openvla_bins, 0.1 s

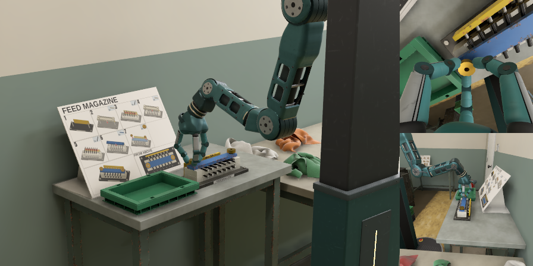R -22 86 2044, 0 96 27, 95 8 -30, 23, tips 0 -19 152, 17 10 152, -17 10 151. Base. Camera 707, 0 -96 -27

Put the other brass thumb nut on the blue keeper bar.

128 128 128 128 128 128 44 128 125 129 131 130 129 125 130 129 128 128 128
